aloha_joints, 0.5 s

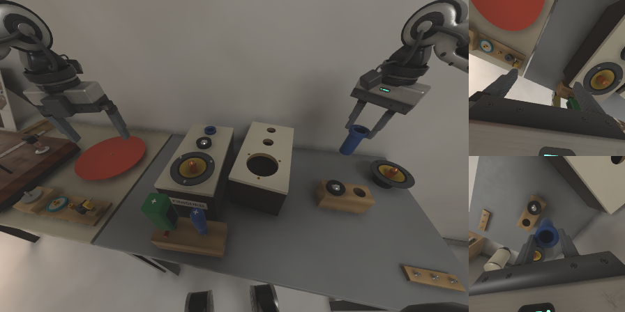R joints 94 68 -78 98 -86 106 -90, 429 -366 1015, 0 0 -100, 86 52 0, 44. L joints 109 56 -98 94 -79 96 -142, 460 299 1015, 0 0 -100, 0 -100 0, 110. Torso joints 378. Base. Head -5 45. Camera 121 -8 1253, 70 -6 -71, -9 -100 0
[1.896, 0.985, -1.715, 1.647, -1.383, 1.684, -2.481, 1.00, 1.647, 1.180, -1.364, 1.704, -1.504, 1.843, -1.576, 0.40, 0.378, 0.000, 0.000, 0.000, -0.088, 0.786]

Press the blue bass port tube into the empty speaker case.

[1.896, 0.985, -1.715, 1.648, -1.383, 1.684, -2.481, 1.00, 1.659, 0.887, -1.369, 1.457, -1.546, 1.844, -1.572, 0.31, 0.378, 0.000, 0.000, 0.000, -0.089, 0.785]
